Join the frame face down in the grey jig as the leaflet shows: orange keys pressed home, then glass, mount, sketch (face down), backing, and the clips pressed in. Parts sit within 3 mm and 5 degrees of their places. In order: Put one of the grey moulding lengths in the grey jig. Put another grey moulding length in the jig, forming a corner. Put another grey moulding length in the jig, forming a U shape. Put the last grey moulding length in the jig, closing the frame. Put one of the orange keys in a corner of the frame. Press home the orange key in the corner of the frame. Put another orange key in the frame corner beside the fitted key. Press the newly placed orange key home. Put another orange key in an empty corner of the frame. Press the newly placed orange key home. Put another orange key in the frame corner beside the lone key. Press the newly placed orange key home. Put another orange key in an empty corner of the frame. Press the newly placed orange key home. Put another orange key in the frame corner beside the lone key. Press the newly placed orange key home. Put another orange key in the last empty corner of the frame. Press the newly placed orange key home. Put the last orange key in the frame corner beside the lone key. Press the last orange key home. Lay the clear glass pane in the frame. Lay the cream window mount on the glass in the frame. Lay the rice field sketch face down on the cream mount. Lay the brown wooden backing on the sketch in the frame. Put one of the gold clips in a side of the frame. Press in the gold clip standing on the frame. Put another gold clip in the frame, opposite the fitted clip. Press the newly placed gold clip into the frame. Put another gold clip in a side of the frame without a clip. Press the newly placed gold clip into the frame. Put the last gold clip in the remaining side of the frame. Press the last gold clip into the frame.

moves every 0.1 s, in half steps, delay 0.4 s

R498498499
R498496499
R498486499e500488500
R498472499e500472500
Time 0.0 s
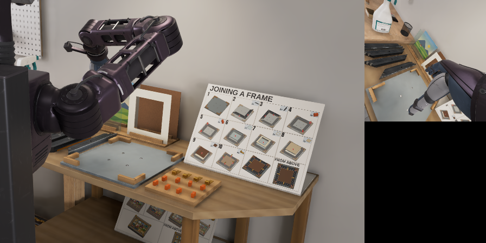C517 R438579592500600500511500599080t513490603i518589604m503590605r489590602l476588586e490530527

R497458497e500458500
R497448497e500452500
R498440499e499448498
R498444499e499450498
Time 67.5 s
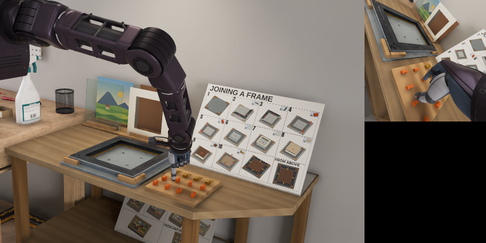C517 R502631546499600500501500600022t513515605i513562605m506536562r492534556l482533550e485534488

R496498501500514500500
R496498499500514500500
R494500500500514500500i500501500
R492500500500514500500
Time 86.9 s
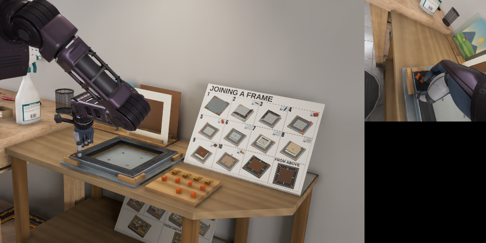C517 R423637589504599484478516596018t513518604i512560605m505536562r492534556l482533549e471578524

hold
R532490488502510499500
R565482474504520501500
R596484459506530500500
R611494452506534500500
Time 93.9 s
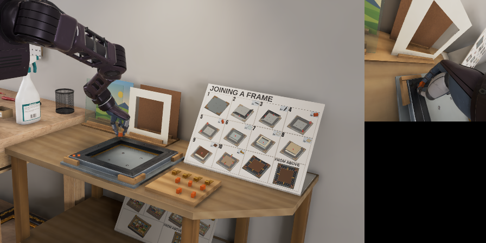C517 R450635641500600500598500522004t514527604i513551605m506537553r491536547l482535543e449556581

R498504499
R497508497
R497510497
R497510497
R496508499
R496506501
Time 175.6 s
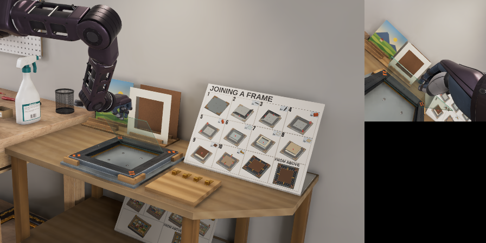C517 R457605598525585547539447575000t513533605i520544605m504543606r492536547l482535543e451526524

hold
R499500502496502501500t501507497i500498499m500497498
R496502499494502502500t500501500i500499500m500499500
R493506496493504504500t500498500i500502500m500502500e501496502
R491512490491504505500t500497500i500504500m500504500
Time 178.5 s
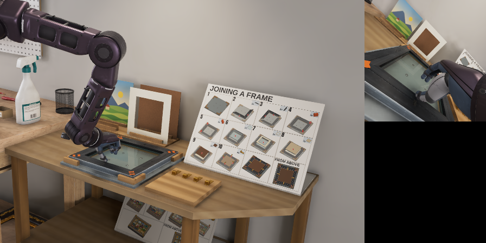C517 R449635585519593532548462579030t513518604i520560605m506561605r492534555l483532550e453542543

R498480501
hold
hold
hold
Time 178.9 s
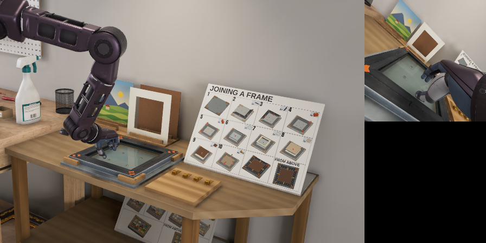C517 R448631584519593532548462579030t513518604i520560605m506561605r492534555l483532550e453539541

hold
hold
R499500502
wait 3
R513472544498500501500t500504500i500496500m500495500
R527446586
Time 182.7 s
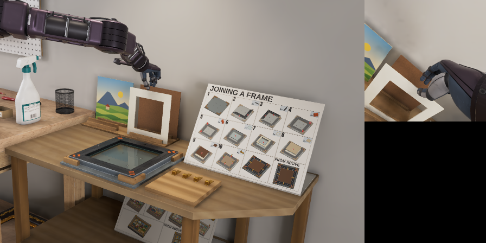C517 R476592661515596525549471582016t512525604i520554605m505553605r492534555l483532550e451536567

R498518501
R498510499
hold
hold
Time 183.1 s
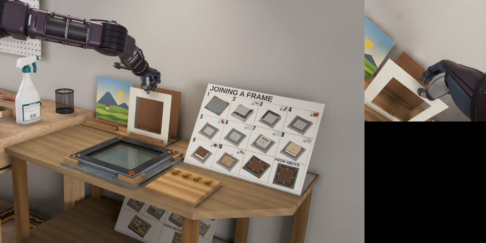C517 R475596661515596525549471582016t512525604i520554605m505553605r492534555l483532550e451538567

hold
hold
hold
hold
hold
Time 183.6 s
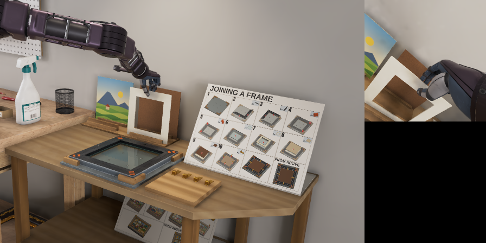C517 R475598661515596525549471582016t512525604i520554605m505553605r492534555l483532550e451539568

R494496493495502504500t500504500i500496500m500496500
R490496488487502506500
R490496486484500509500t500504500i500495500m500495500
R490498486486500508500t500504500i500495500m500495500
R493498490491500505500t500504500i500495500m500495500
Rt500504500i500495500m500495500
Rt500504500i500495500m500496500
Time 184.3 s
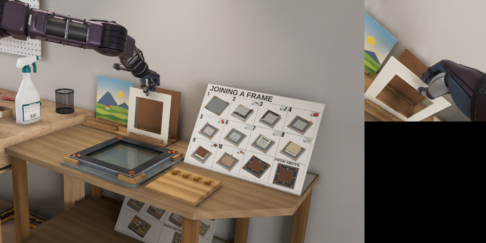C517 R475598660513597520551476583009t512528604i520550605m505550605r492534555l483532550e451538568

Rt500501500i500498500m500499500
Rt501505498i499498498m500498498
Rt501510496i499497498m499496497r500500498l500500498
Rt501512495i499496498m499495497
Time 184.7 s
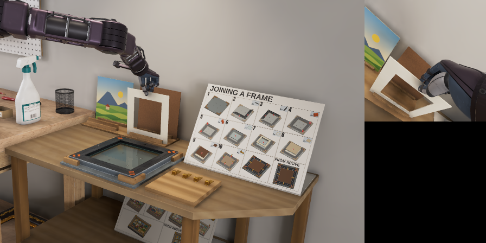C517 R474598658509598515551482584000t512532605i520545606m505545606r492534555l483532550e451537568

R498484499i499495498r500500497
R495458497l501500498
R487446479502500499500t501510497r500500498
R470456448507498496500r500500498l501500498
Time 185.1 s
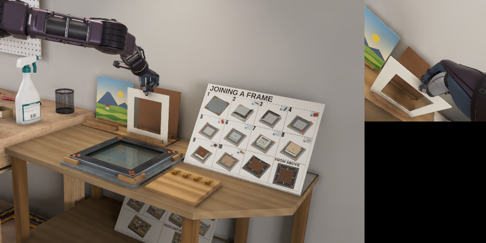C517 R474598658509598515551482584000t513533604i520544605m505544605r492534554l482532549e451537568

R459472416512498492500
R448484396514498492500m500494497r500500498l500500498
R452492387516494491500
R460498387518488490500t501510496r499500498
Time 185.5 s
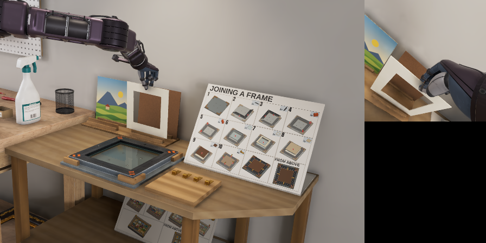C517 R473591656510598516551481584000t512534604i520544605m505544605r492533552l483533547e452535566

R476506390519482492500
R487512391519478492500
R495514393519474492500r500501499l500501499e475488393
R497514392519472494500
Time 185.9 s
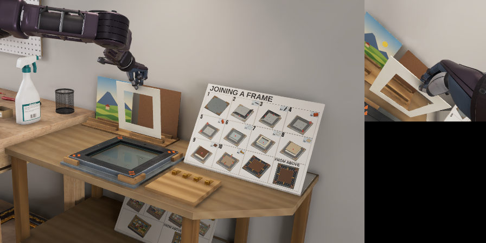C517 R464588637516595526547469583000t512534604i520544605m505544605r492533550l483533545e454530546

R498516401515476495500
R496518418508484498500
R498514436504492499500
R497510449
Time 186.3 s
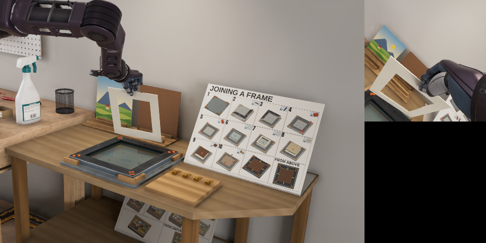C517 R463589616517589541532455584000t512534604i520544605m505544605r492534548l482533544e451522526

R497506463
R499504482
hold
hold
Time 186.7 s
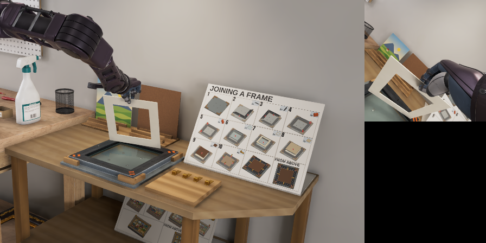C517 R462592601514586548523450583000t512534604i520544605m505544605r492534548l482534543e442530506

hold
R497498503
hold
R499502502500496500500
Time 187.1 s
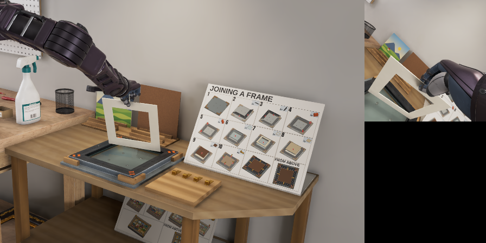C517 R462592597514586548523450583000t512534604i520544605m505544605r492534548l482534543e438534500

R502508501500486500500
R504516501500484500500
R502520501
R503516510500500500500
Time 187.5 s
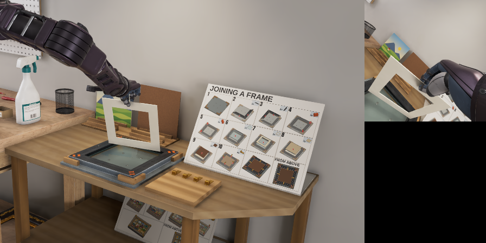C517 R462592597514586548523450583000t512534604i520544605m505544605r492534548l482534543e438534500

R507508523500506500500
R512502532500512500500
R511500536500516500500
R508498535500520500500e550434556
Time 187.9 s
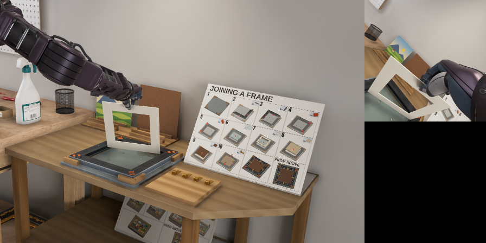C517 R463596597510586549517450585000t512534604i520544605m505544605r492534548l482534543e434545498

R501498533500524500500e548434565
R494502529499528498500
R485508527499530496500
R481510514499526496500
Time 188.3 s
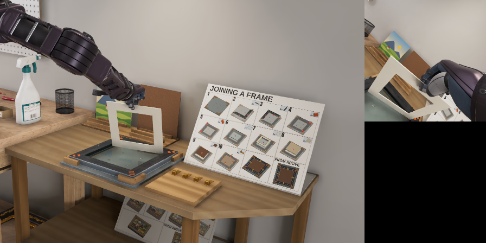C517 R466596602514586549524450583000t512534604i520544605m505544605r492534548l482534543e440539504

R479516494499516496500e512492526
R479518477e506488513
R477520471501504498500e505488511
R477522473e506490513
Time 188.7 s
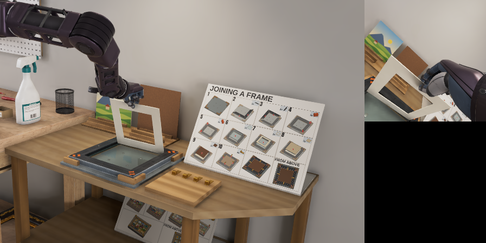C517 R465597608523586545538449577000t513534604i520544605m506544605r492534548l482534543e448530516

R478522475502502499500e507494517
R482520480502502499500e508494521
R483518484502502499500
R486516487
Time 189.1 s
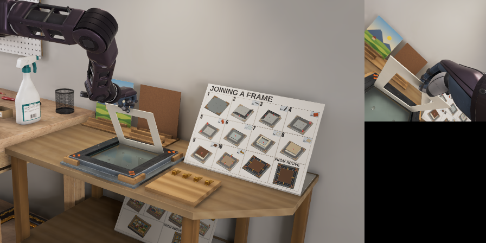C517 R461600603527586544542448575000t513534604i520544605m505544605r492534548l482534543e449528520

R488516489500502500500
R491512492
Re506500515
hold
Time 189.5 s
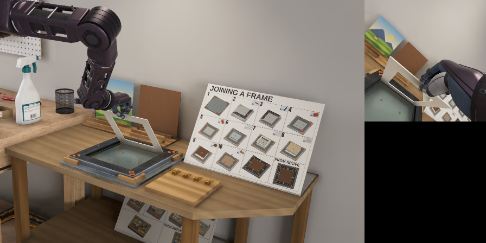C517 R458604599528585545543447573000t513533604i520544605m505544605r492534548l482534543e451527523

hold
hold
R498500499498500501500t501509497i499497499m500497499r500501499l500501500
R495502497495500504500t500503499i500499500m500499500r500501500
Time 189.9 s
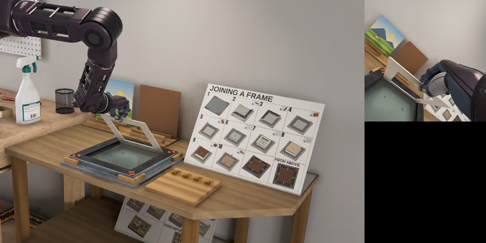C517 R456606598528585545543447573000t513533604i520544605m505543604r492534548l482534543e451527526

R492506494493500504500t500499500i500501500m500501500r500499500l500499500
R491510490492500507500t500497500i500503500m500503500r500499500l500499500e502496501
R489516484491500505500t500496500i500506500m500505500e505496509
R486522481491500505500t500485500i500515500m500516500r500500503l500500503e506498515
R484532480493498504500t500487500r500499503l501499503e509504522
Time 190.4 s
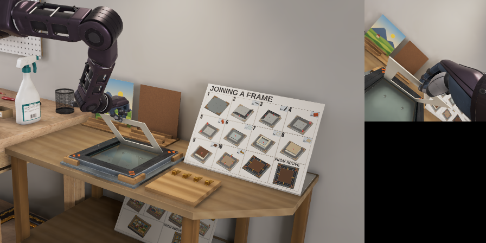C517 R456606597528586544544448574000t513533604i520544605m506544605r492535548l482534543e451527526

R486536479493498506500r500500505l501500505e507510525
R486542481492500507500t500497500i500504500r500500504l500500503
R489546483492500507500l500500502
R487550485493500504500l500500502
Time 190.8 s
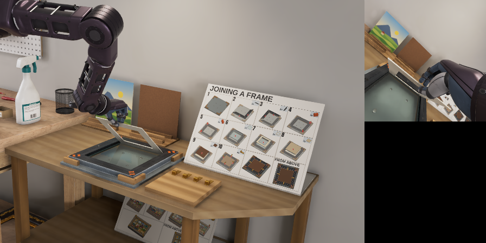C517 R454610594525589539546454576012t512526604i520551605m506551605r492534549l482533544e452526527

R488550487495500504500r500500501
R490552488r500500501
R491552490e498542534
R491546492e497542526
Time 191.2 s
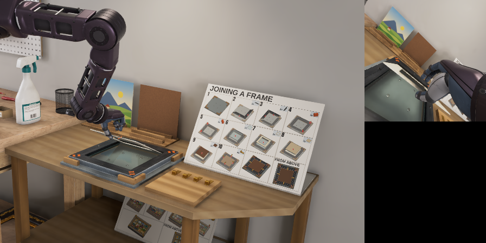C517 R452618590520592534547460579031t512517604i520560605m506561605r492533554l482533548e453528532

R494538493e496534516
R497526497e497524509
R498520499e497520509
R498510499
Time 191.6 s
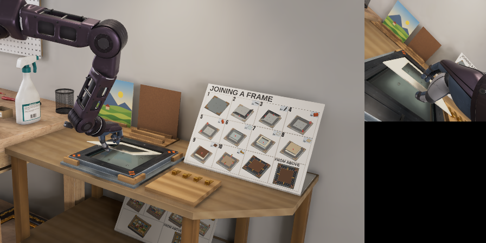C517 R450628587519593533548462579032t512516605i520561605m506561605r492533555l482533550e454535540

R496502499
R494500495
R494500493
R493500492
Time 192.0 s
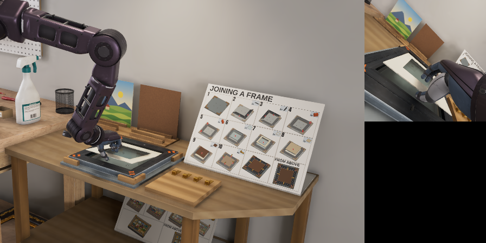C517 R450634586519593533548462579031t512516605i520561605m506561605r492533555l482533550e453541542

R493496492
R494486493t500501500
R494476495
R496470499t500501500
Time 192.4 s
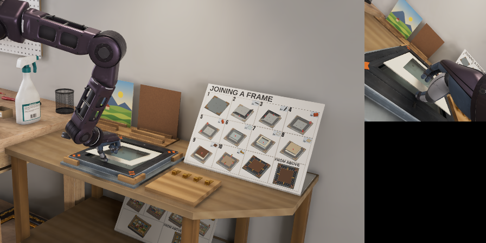C517 R449635585519593532548462579031t512516605i520561605m506561605r492533555l482533550e453542543

R498470499
R498480501
hold
hold
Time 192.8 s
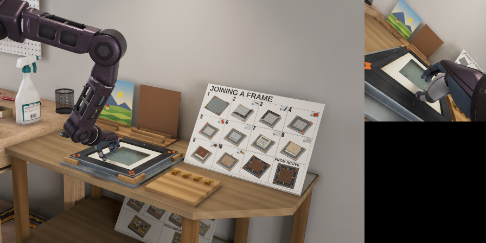C517 R448633584519593532548463579031t512517605i520561605m506561605r492533555l482533550e453540541

hold
hold
hold
R499502502
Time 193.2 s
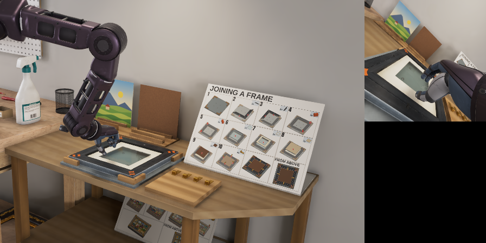C517 R448629584519593532548463579030t513518605i520561605m506561605r492533555l482533550e453536539

hold
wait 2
R489480549t500505500i500496501m500496501
R483462597501500498500
R479452625t500505500i500495500m500495500
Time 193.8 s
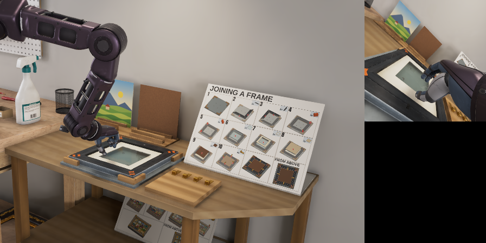C517 R448629584519593532548462579030t513518605i520561605m506561605r492533555l482533550e453537539

R477452626m500498499
R477452626t500506499i499495499m500497499l500500499
R477450626502500499500t500501500i500498500m500499500l501500500
R476450624t500505498i499496499m500497499r500501499l500500499
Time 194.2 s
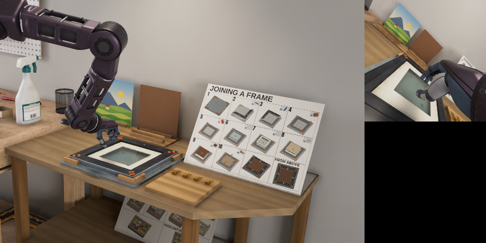C517 R446625595520592533547462579023t513522605i520557606m506557606r492533555l482533550e454536540

R478452623502500499500t500501500i500499500m499500500r500501500l500500501e494516564
R479452625t500499500i500501500m500499500r500500501e491514574
R479452625502500499500m500500501e488510579
R476450624503500497500e483508582
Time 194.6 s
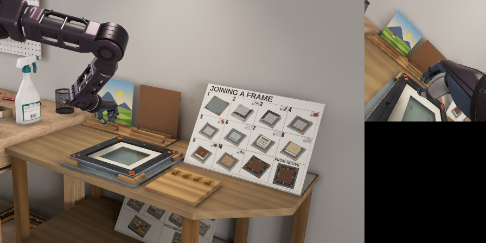C517 R442615620520592533547461579016t513526604i520553605m506555605r492533555l482533550e454538547

R476450624
R476450624
R478452623502500499500
R478450621e462494589
